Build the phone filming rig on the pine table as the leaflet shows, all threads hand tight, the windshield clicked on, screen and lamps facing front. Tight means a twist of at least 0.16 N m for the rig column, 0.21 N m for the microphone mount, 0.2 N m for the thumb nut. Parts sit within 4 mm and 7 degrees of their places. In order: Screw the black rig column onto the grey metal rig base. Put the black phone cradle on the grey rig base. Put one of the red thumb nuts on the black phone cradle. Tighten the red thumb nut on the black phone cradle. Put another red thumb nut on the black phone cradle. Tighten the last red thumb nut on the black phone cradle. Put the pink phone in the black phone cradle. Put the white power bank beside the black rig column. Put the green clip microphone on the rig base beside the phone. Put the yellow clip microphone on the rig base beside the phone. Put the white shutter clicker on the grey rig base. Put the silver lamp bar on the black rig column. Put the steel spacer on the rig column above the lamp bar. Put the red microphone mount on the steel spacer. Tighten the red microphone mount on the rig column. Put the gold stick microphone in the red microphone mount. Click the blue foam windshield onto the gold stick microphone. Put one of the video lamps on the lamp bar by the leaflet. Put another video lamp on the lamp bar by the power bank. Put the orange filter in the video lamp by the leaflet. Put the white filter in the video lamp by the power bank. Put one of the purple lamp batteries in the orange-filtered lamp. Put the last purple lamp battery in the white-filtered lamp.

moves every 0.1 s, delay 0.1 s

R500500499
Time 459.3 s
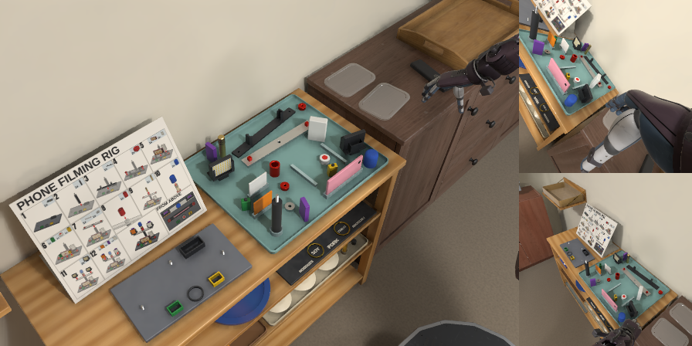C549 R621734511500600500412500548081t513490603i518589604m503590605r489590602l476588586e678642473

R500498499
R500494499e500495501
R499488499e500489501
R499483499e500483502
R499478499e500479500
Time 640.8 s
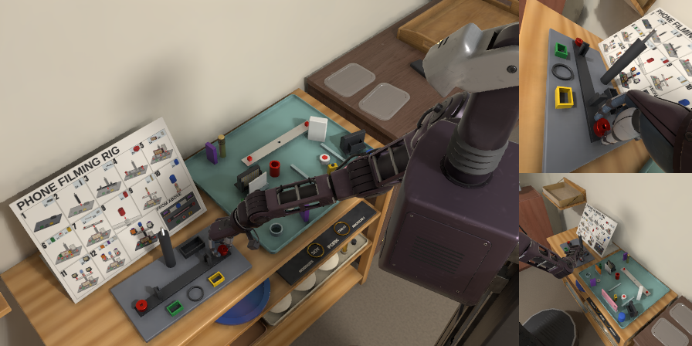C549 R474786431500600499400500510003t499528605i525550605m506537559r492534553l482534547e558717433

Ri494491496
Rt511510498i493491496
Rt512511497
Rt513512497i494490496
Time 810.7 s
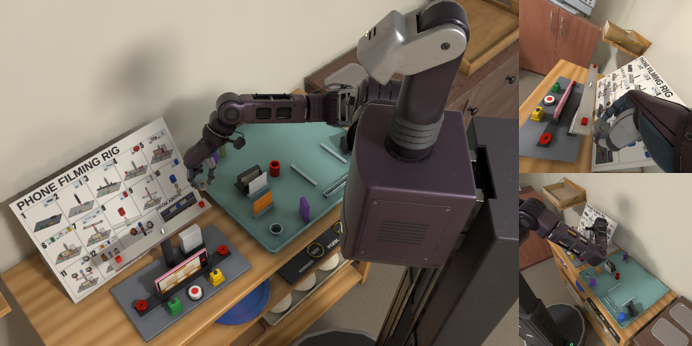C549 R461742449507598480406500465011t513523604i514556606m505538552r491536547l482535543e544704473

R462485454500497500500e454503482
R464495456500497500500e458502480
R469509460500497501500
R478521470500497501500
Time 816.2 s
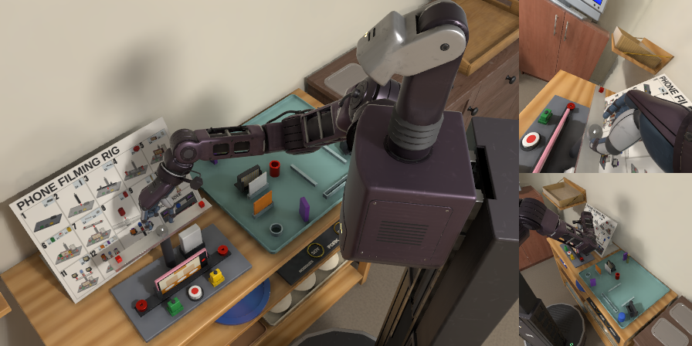C549 R440747424506598481409498459024t513514605i513565606m505537562r491534555l482533550e522709458

hold
R501500498
R502500498
hold
R501499499
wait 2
R509490508501506500500t500497500i500502500
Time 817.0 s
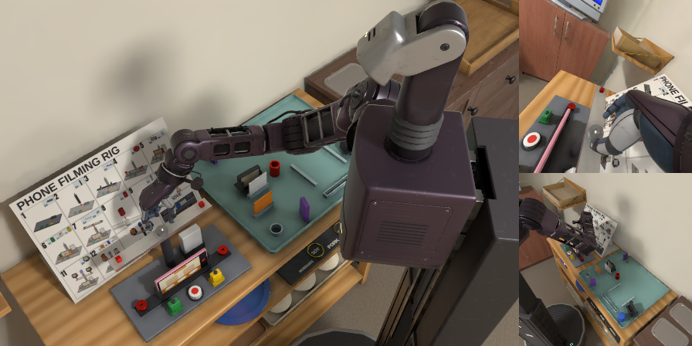C549 R440747424506598481409498459024t513514605i513565606m505537562r491534555l482533550e522709458

R518482518502512500500
R529486530503516499500t500498500
R535497537503517499500
R538507540503518499500
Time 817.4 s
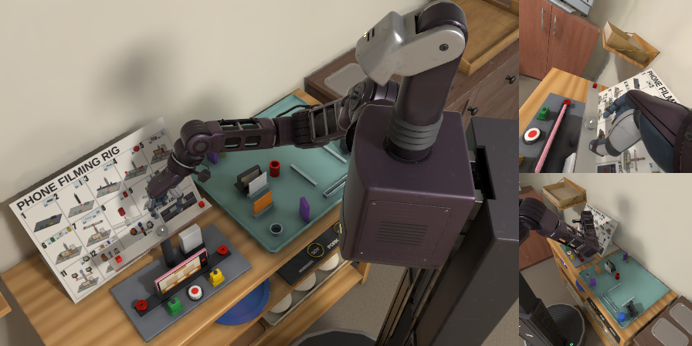C549 R446742431504598483404499471027t512512605i513567606m505537562r491534555l482533550e530709463

R538512541503518499500
R538515540503519499500
R537516540503519499500
R537518540503518498500
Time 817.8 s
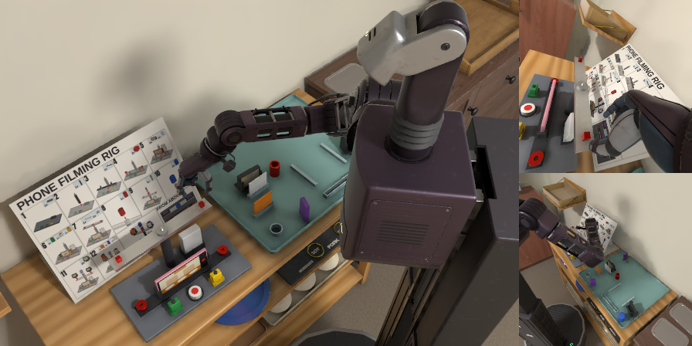C549 R461746447501599486400501496027t512512605i513567606m505537562r491534555l482533550e548707470

R537518540503518498500e541496500
R536519539504518499500e538497495
R537519540504519499500e537498493
R537519540504519499500
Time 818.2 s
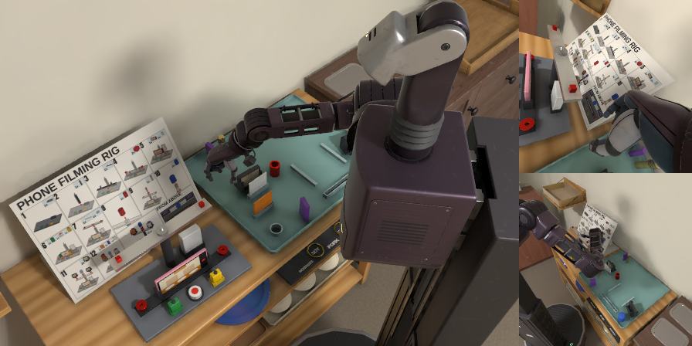C549 R475753464500599489402502521027t512512605i513567606m505537562r491534555l482533550e565705471

R536519540503519498500
R536519539503519498500
R536520539503519498500
R536521539504519499500
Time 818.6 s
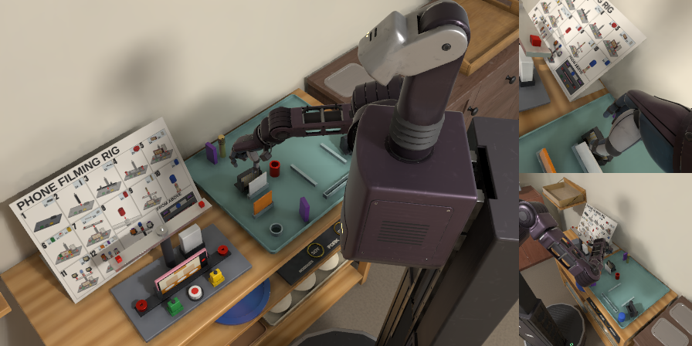C549 R490760480499600493411502545027t512512605i513567606m505537562r491534555l482533550e577704468

R535522539504518499500
R533523536503518499500
R529523531503516499500
R518523520502511499500
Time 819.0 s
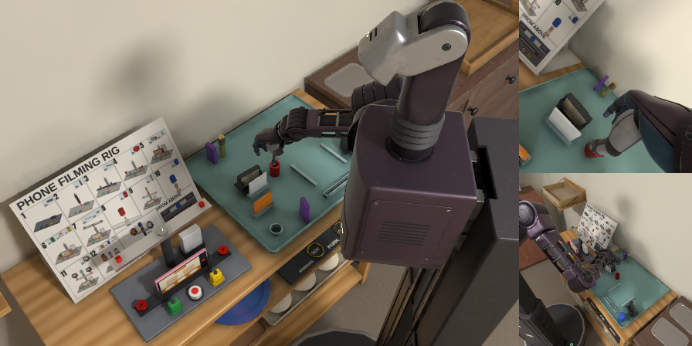C549 R504769496499600498425501566027t512512605i513567606m505537562r491534555l482533550e583705462

R508521509502506499500
R501514502
hold
hold
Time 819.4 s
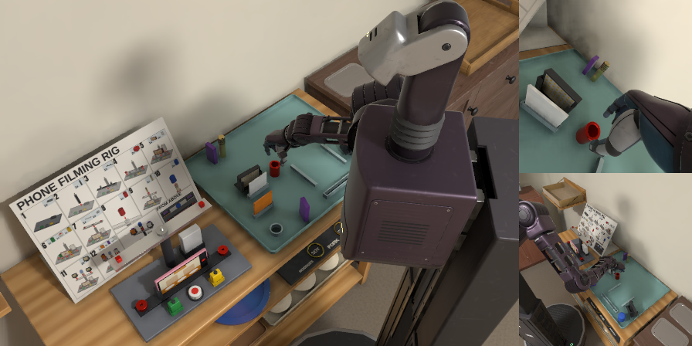C549 R509777502500600500433500574027t512512605i513567606m505537562r491534555l482533550e582709458

hold
R499505498
R499510498499501500500
R500513498
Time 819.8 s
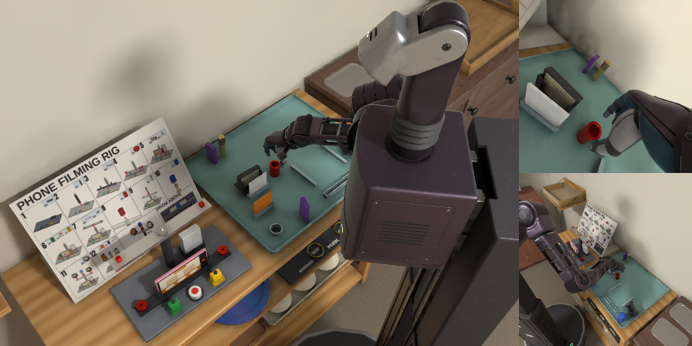C549 R509778502500600500433500574027t512512605i513567606m505537562r491534555l482533550e582709458

R499513499
R499513499
R500513499
R500510499
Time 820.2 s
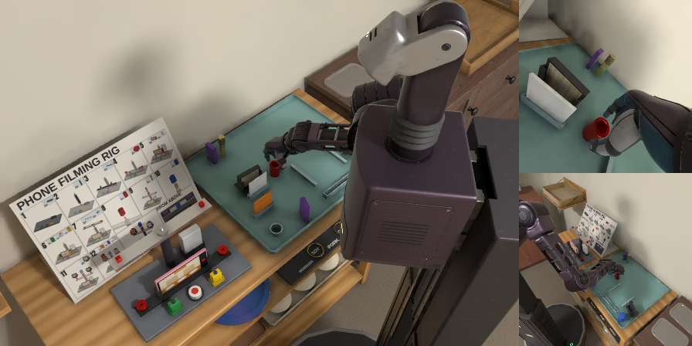C549 R509784502500600499433500574027t512512605i513567606m505537562r491534555l482533550e579711457

R499507499
R499503499
hold
hold
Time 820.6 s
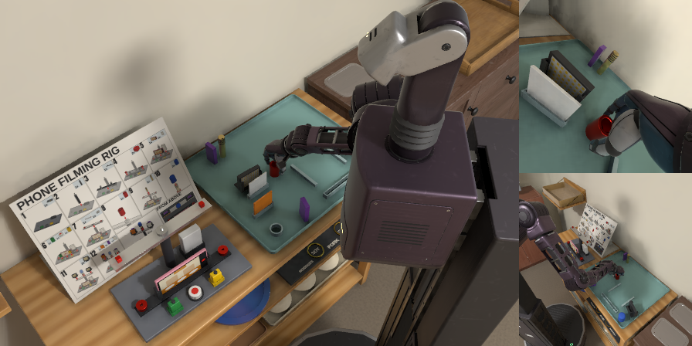C549 R509786502500600499433500574027t512512605i513567606m505537562r491534555l482533550e578713456

Rt500506500i500495500
hold
Ri500494500
Rt500505500i500494500
Rt500504500i500494500
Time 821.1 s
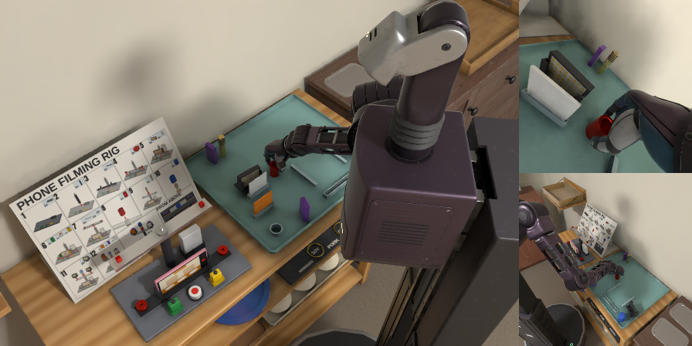C549 R509786502500600499433500574019t513517605i513561606m505537562r491534555l482533550e578713456

Rt500505500i500494500
Rt500501499i500497499
Rt501508498i501491497m500500499r500500499l500500499
Rt501515496i502484495m500500497r500500497l500500498
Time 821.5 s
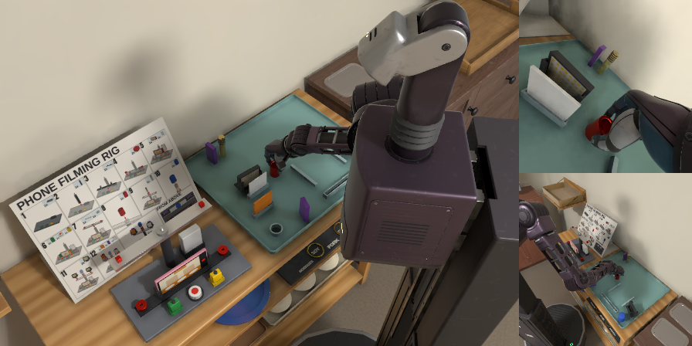C549 R509786502500600499433500574016t512519605i513558606m505537562r491534555l482533550e578713456

Rt502519495i503482495
Ri502483495m500500497l501500498
R500496499m500500497r500500498l501501498
R500492499r500500498
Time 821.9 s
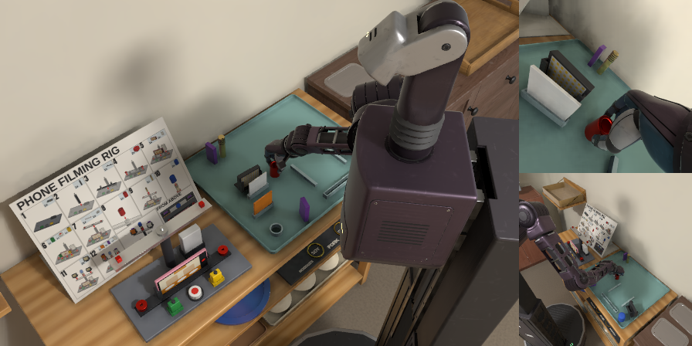C549 R509786502500600499433500574014t513520604i513557605m505537559r491534553l482533547e578713456

R499487499m500500497r500500498l500500498
R499485499
R499488499m500500498r500500498l500500498
Rm500500498r500501498
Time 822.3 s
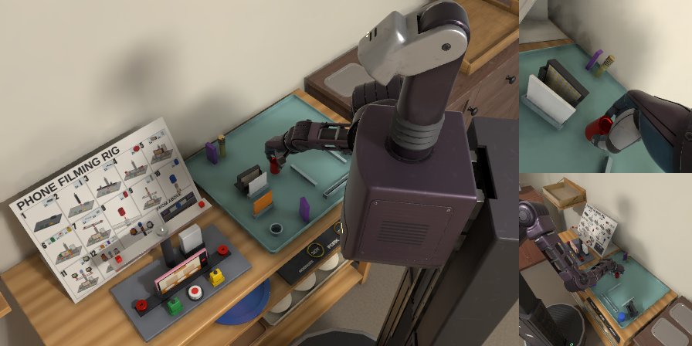C549 R509781502500600499433500574014t513520604i512557605m505537555r492534551l482533545e580711457

hold
hold
Rt501518495m500501499r500501498l500501499
hold
R499499500
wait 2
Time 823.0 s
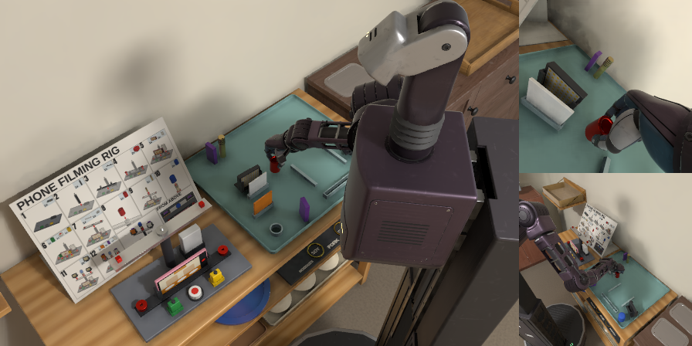C549 R509781502500600499433500574015t512520604i512557605m505538553r492535547l482534543e580711457

hold
R497482499501493500500
R493465498501487500500
R484455495500482500500
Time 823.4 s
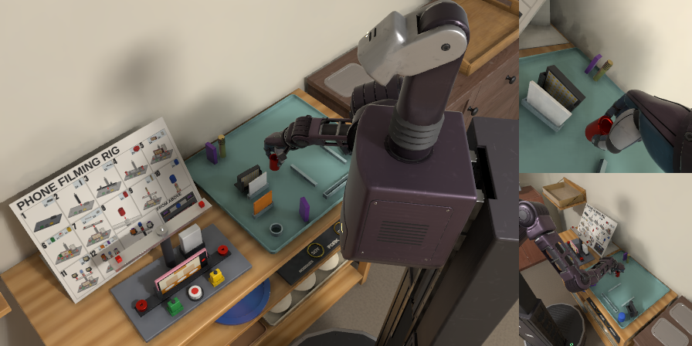C549 R508776502500600500429500571015t512520604i512557605m505538553r492535547l482535543e581709458

R475456493500480499500
R465461491500479499500
R458467490500480500500
R453473488499480500500
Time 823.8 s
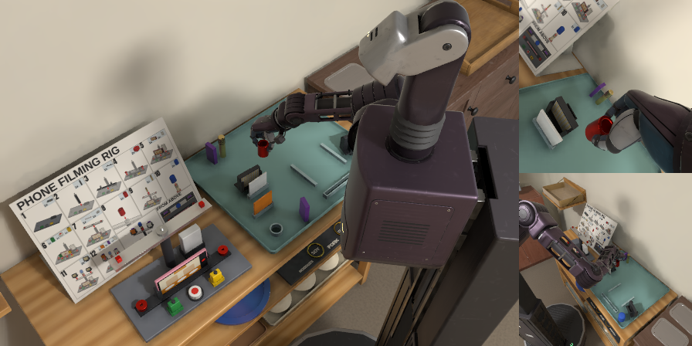C549 R498761499500600501413500550015t512520604i512557605m505538553r492535547l482535543e581697471

R450478488499480500500
R450483488500480500500
R449486487500480500500
R449487484500479500500
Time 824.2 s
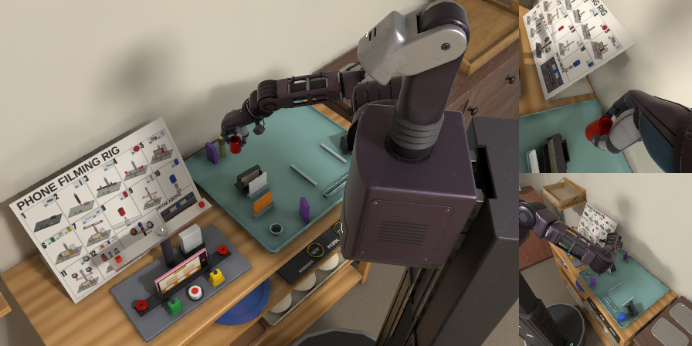C549 R478753495501600501403501524015t512520604i512557605m505538553r492535547l482535543e567690482

R450487480500479500500
R453488474500480500500
R456488469500480501500
R461487463499479501500
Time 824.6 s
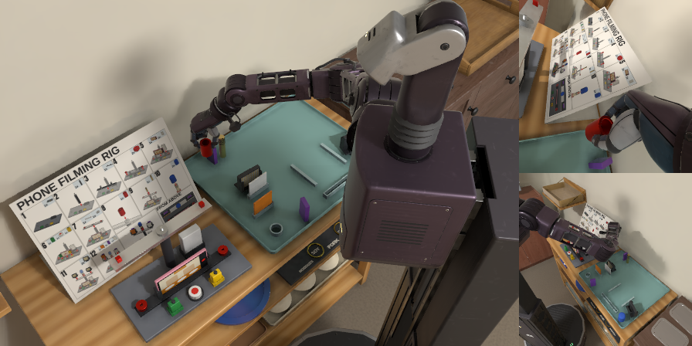C549 R460748487502600501400502497015t512520604i512557605m505538553r492535547l482535543e549692482

R466486459499479500500
R472487455500480500500
R478488451500480500500
R484488449500480500500
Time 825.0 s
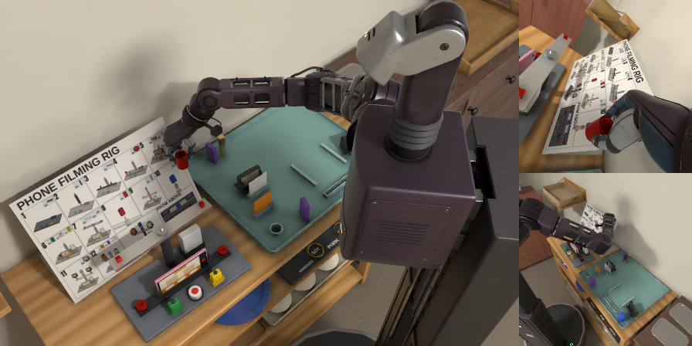C549 R446744471501600501405501469015t512520604i512557605m505538553r492535547l482535543e535695478

R489488447500480500500
R492489447500480501500
R494490447500480501500
R495491446500480500500
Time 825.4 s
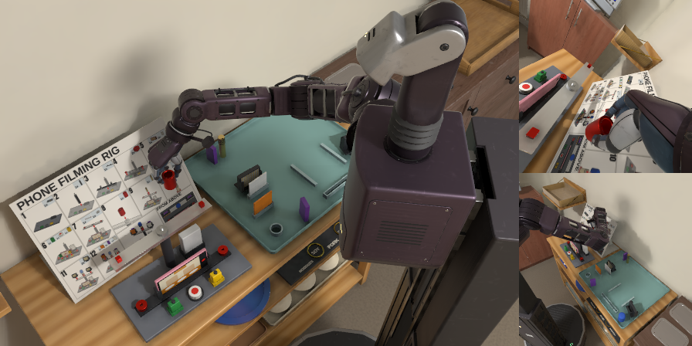C549 R442739450501600501417501444015t512520604i512557605m505538553r492535547l482535543e526697473

R496492446500480499500
R496495448499481500500
R496499453499482500500
R497508469500488500500
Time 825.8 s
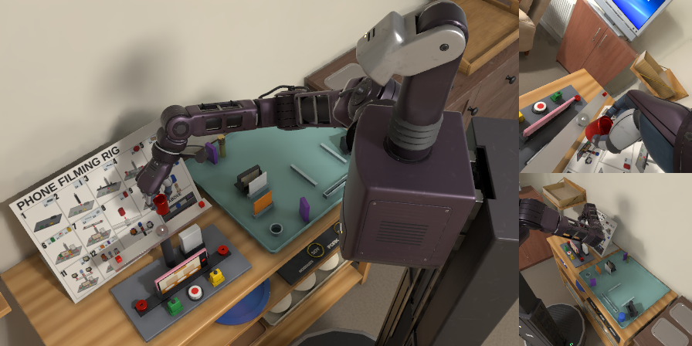C549 R440737429500600501435501424015t512520604i512557605m505538553r492535547l482535543e517699467

R499514484500494500500
R501512495
hold
R501500500
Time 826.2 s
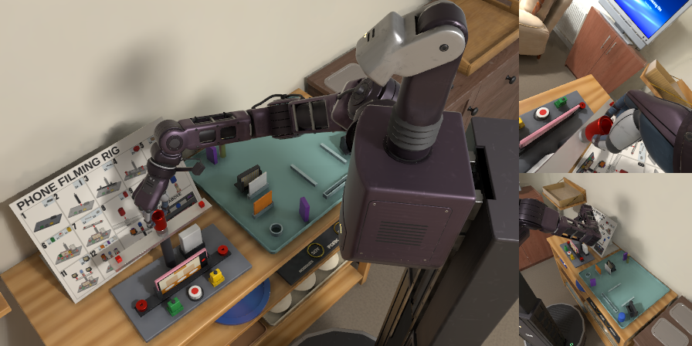C549 R440741423501600501442501419015t512520604i512557605m505538553r492535547l482535543e514701462

hold
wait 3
R502499499
hold
hold
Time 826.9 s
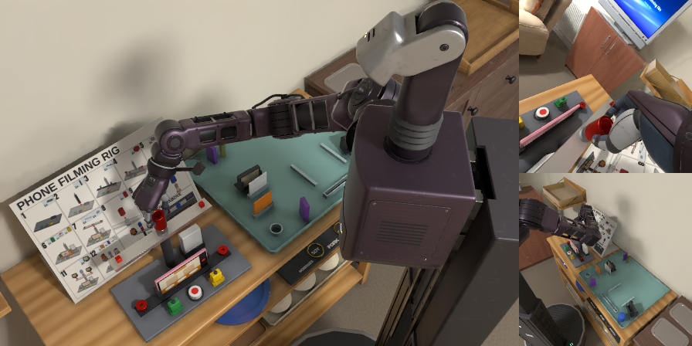C549 R440741424500600501442501419015t512520604i512557605m505538553r492535547l482535543e514701462

hold
R501500498
R501500498501500500500
R501502497
R501503498
R501505499
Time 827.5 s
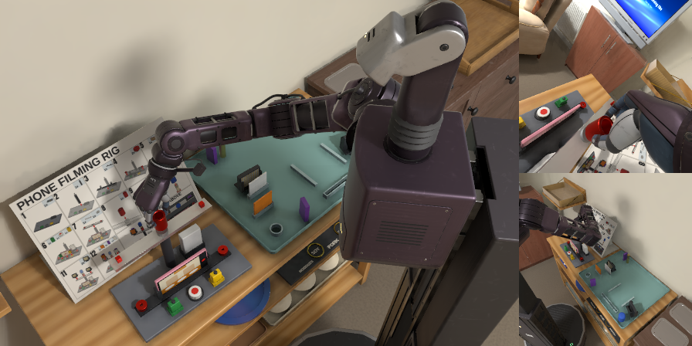C549 R440742423501600502442502419015t512520604i512557605m505538553r492535547l482535543e514701462

R501505499
R501505499
R501504499
R500503499
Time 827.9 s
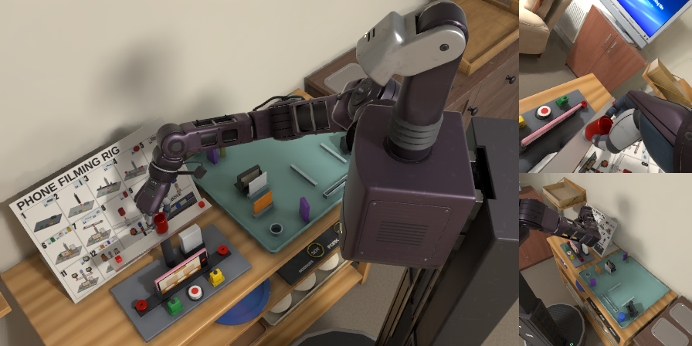C549 R440744423501600502442502419015t512520604i512557605m505538553r492535547l482535543e515702462

hold
R501500498
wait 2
Rt501506499i501494499m500500501r500500501l500500501
Rt500496500i500504500m500500502
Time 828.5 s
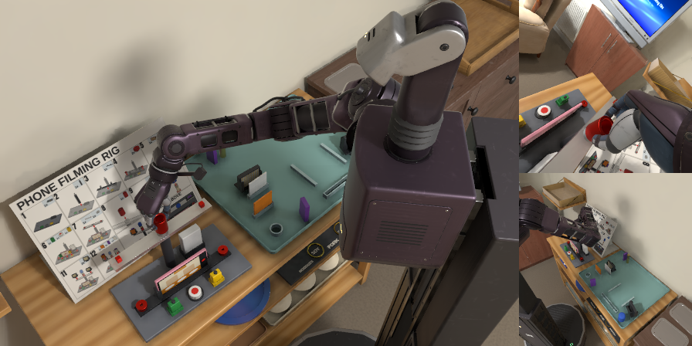C549 R440745423500600502442502419015t512520604i512557605m505538553r492535547l482535543e515702462

Rt498496500i502505500r500499502l500499502
Rt493498500i507503500m500500502r500499502
Rt487502500i512498500m500500502l501500502
Rt485507500i514493500r500500502
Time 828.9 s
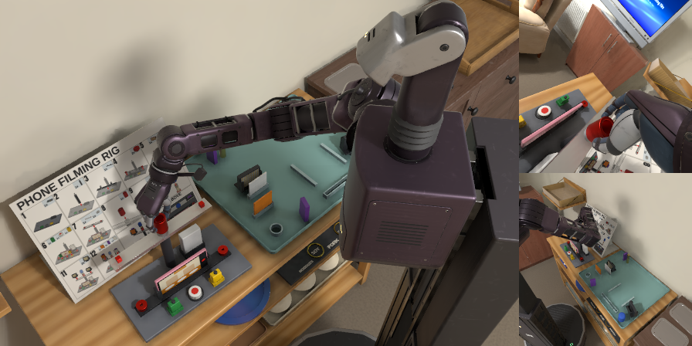C549 R440745423501600502442502419020t507516604i517561605m505538555r492534550l482534545e515702461

Rt490508500i509492500m500500502
Rt499510500i502491499l500500501
Rt508513499i495488497
Rt511515499i492487496r500500501
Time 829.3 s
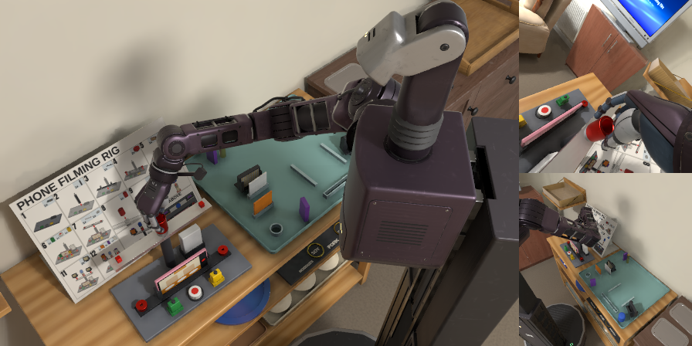C549 R440745423501600502442502419009t495523605i527551605m505538558r492534551l482534546e515702462

Rt512510500i493490497
Rt512508500i494491497m500500501
Rt512509499i494491496
Rt512510498i494491496
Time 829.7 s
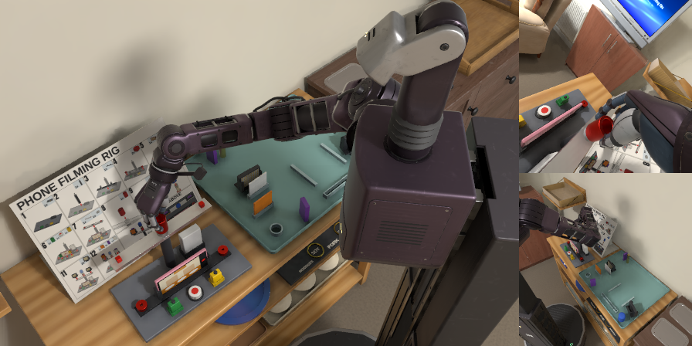C549 R440745423501600502442502419009t500523605i525551605m505538558r492534552l482534547e515702462

Rt512511497i493491496
R501500499t512512497i493490496l500499501
Rt512513496i494490496
Rt512514496i496489496
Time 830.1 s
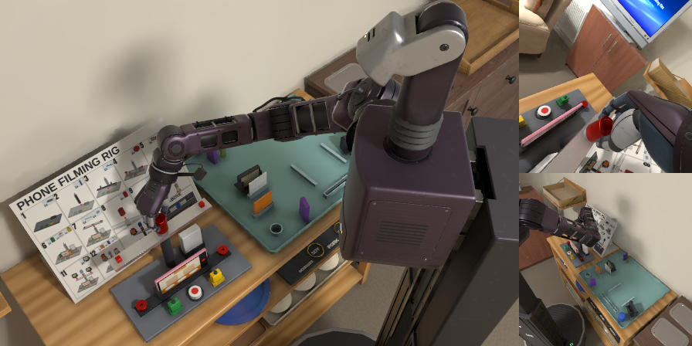C549 R440745423501600502442502419014t505520605i518555605m505538559r492534552l482533547e515702461

Ri498488496
Rt504500500i498501500
Rt502497500i499504500
Rt500496500i499505500
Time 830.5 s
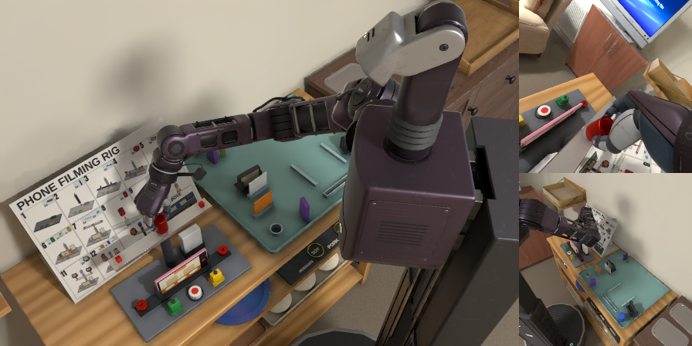C549 R440745423501600502442502419017t511518605i513558605m505538559r492534552l482533548e515702461

Rt496498500i504502500
Rt489501500i510499500
Rt485506500i514494500
Rt487508499i512493500
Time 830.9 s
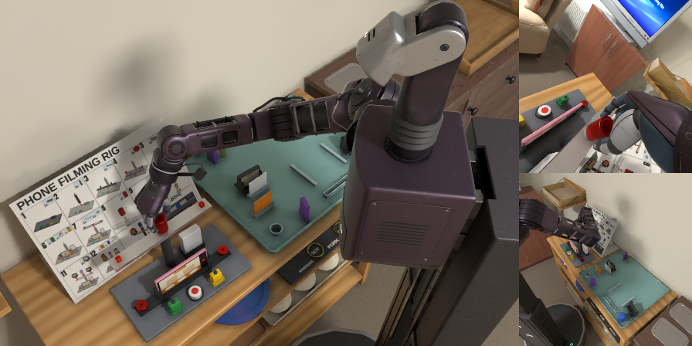C549 R440745423501600502442502419020t504516605i520560605m505538559r492534552l482533548e515702462

Rt495509499i505492499
Rt504511500i497489498
Rt510513500i493487497
Rt512510500i493490497
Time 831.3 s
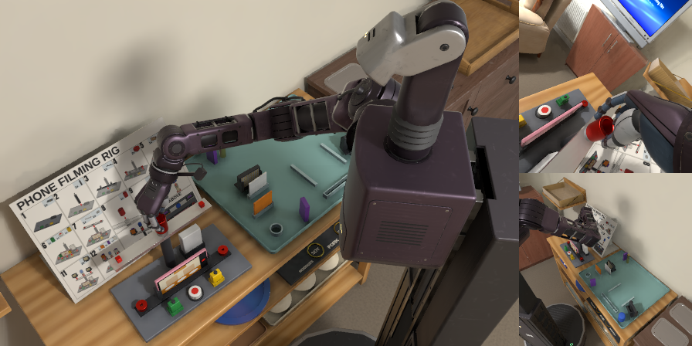C549 R440745423501600502442502419007t497525604i527550605m505538559r492534552l482533548e515702462

Rt512509500
Rt512509499
Rt512509498i494490496
Rt512510498i493490496
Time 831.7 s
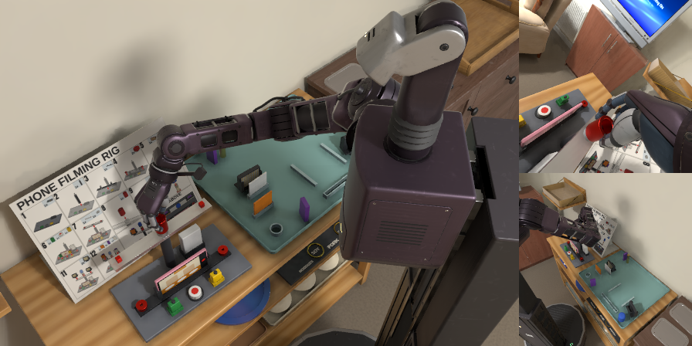C549 R440745423501600502442502419009t500523605i525552606m505538559r492534552l482533548e515702462

Rt513511497i493490495
Rt513512497i493490496
Rt512513496i494489496
Rt511514496
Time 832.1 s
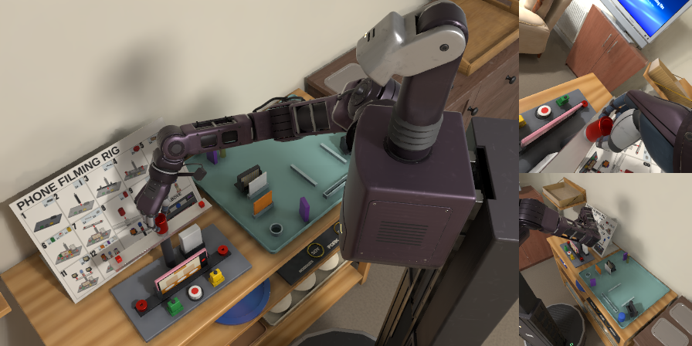C549 R440745423501600502442502419014t506520605i517555605m505538559r492534552l482533548e515702461

Rt505501500i497501500
Rt502498500i498503500
Rt501497500i499505500
Rt498498500i502503500
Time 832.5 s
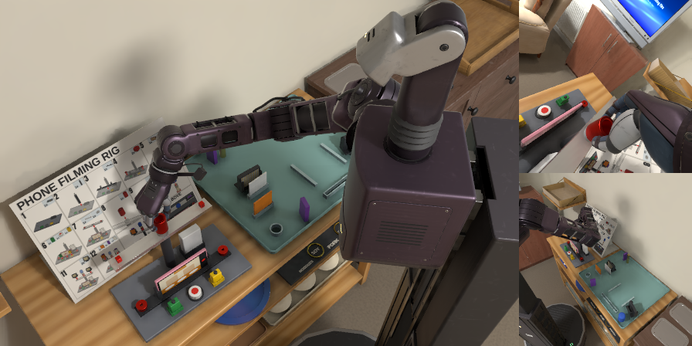C549 R440745423501600502442502419018t511517605i513559606m505538559r492534552l482533548e515702462

Rt492500500i508500500
Rt487504500i513496500
Rt486507499i514493499
Rt492508499i508492499
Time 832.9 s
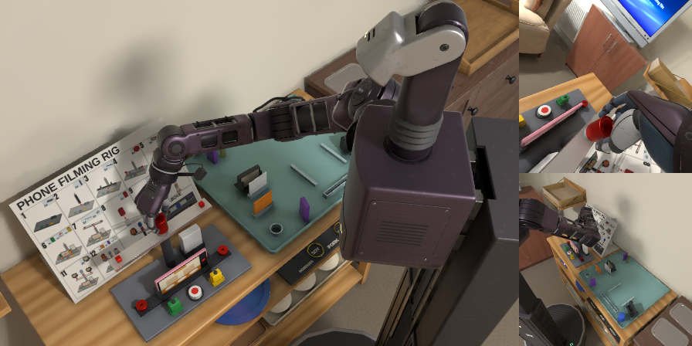C549 R440745423501600502442502419018t501518605i523559606m505538559r492534552l482533548e515702462

Rt500510500i500490499
Rt508513500i494488498
Rt511514499i492487496
Rt512509500i493490497
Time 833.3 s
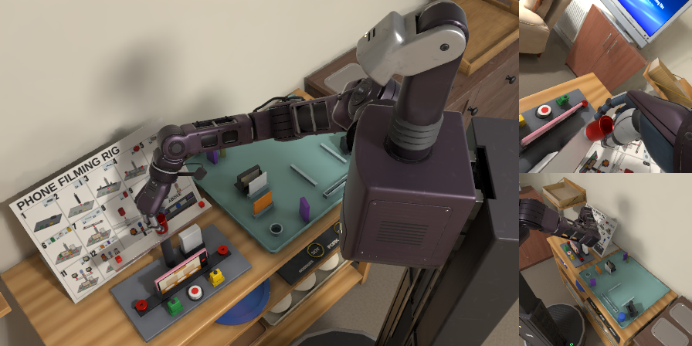C549 R440745424500600502442502419006t497525605i527551605m505538559r492534552l482533548e515702462

hold
Rt512508499i493491496
Rt512510498i493490496
Rt513511497i493490495
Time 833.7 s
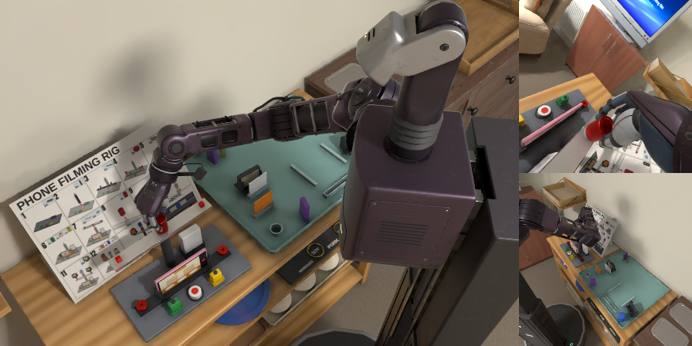C549 R440745423501600502442502419010t500523605i523552606m505538559r492534552l482533548e515702462

Rt513512497i494490496
Rt512513497i494489496
Rt511514496
Rt510515496
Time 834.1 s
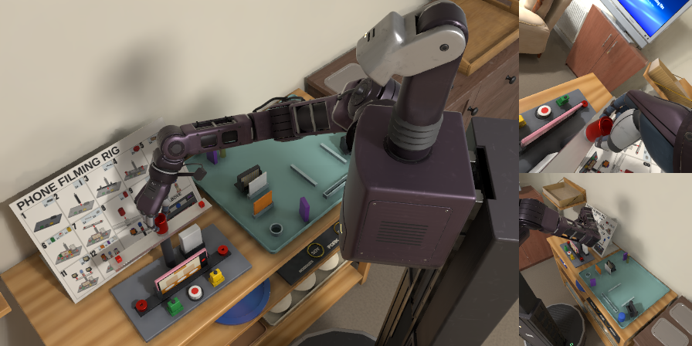C549 R440745423501600502442502419015t507519605i516556606m505538559r492534552l482533548e515702461

Rt504500499i498502499
Rt502497500i499504500
Rt500497500i500504500
Rt494498500i505502500
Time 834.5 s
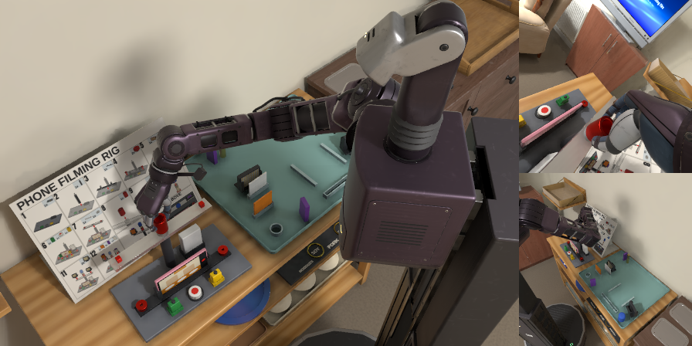C549 R440745423501600502442502419019t512517605i513560605m505538559r492534552l482533548e515702461

Rt488502500i511498500
Rt485506500i514494500
Rt489509500i511492500
Rt497510499i503491499
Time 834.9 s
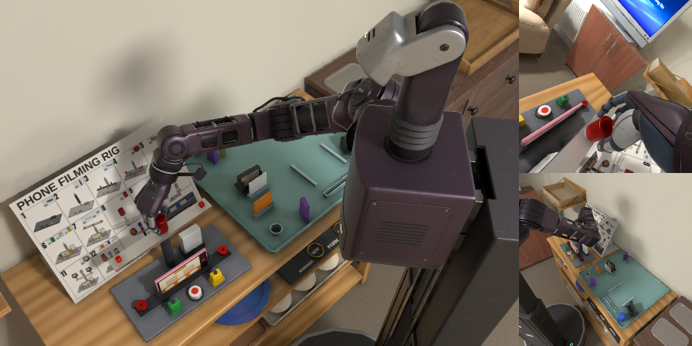C549 R440745423501600502442502419016t498519605i526557606m505538559r492534552l482533548e515702462

Rt506512500i496489498
Rt510514499i492487496
Rt512509500i493490497
hold
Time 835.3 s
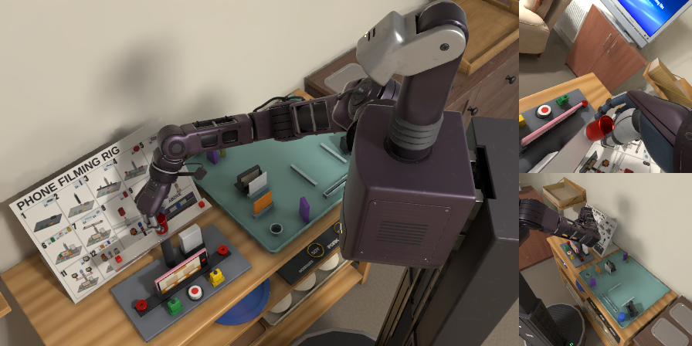C549 R440745424501600502442502419006t497526605i526551605m505538559r492534552l482533548e515702462

Rt512508499i494490496
Rt512510498i493490496
Rt513510498
Rt513511497i493490496
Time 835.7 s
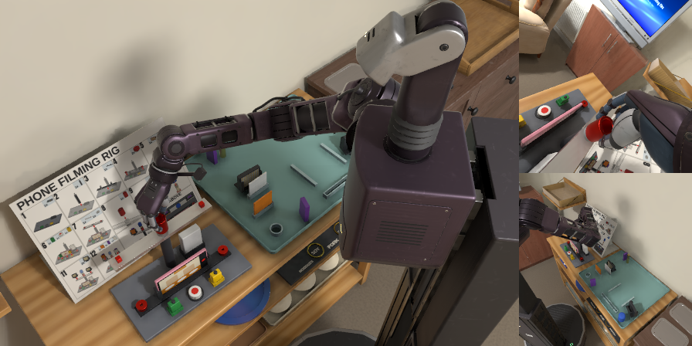C549 R440745423501600502442502419011t501522605i522553606m505538559r492534552l482533548e515702462

Rt513513497i494489496
Rt512514496i495489496
Rt510515496i497488496
Rt504501499i497501499
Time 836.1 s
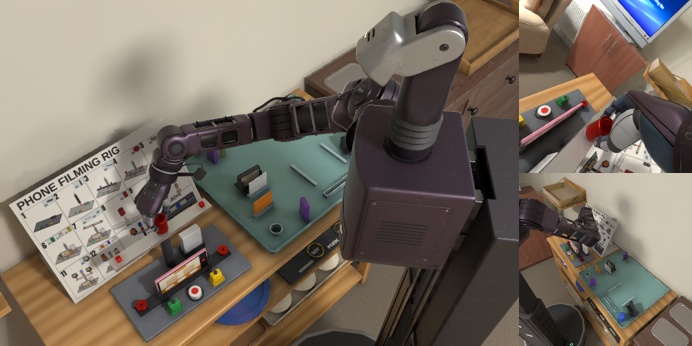C549 R440745423501600502442502419015t509519605i515556606m505538559r492534552l482533548e515702461

Rt502498500i498503500
Rt501496500i499504500
Rt497498500i503502500
Rt491500500i509500500
